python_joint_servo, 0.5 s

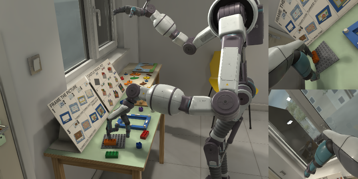R joints 55 20 -11 92 74 -55 43, 822 -79 1349, 7 98 -21, 98 -3 19, 119, tips 21 -14 152, 30 130 154, 6 130 155. L joints -6 43 10 104 12 -73 26, 462 646 798, -23 28 -93, -89 -46 8, 50, tips 21 -10 153, 21 -106 155, 8 -55 90. Torso joints 558. Camera -133 1556 1510, 44 -81 -38, -89 -46 -3
right.servo_j([0.953, 0.352, -0.194, 1.612, 1.293, -0.961, 0.753])
right.gripper.move(0.119)
right.move_thumb(0.021, -0.014, 0.152)
right.move_index(0.030, 0.130, 0.154)
right.move_middle(0.006, 0.130, 0.155)
left.servo_j([-0.099, 0.751, 0.182, 1.823, 0.203, -1.270, 0.460])
left.gripper.move(0.050)
left.move_thumb(0.021, -0.010, 0.153)
left.move_index(0.021, -0.106, 0.155)
left.move_middle(0.008, -0.055, 0.090)
torso.move(0.558)

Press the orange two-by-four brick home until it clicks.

right.servo_j([0.959, 0.348, -0.200, 1.605, 1.287, -0.960, 0.753])
left.servo_j([-0.080, 0.729, 0.149, 1.761, 0.179, -1.224, 0.460])
left.move_thumb(0.022, -0.010, 0.153)
left.move_middle(0.008, -0.054, 0.092)
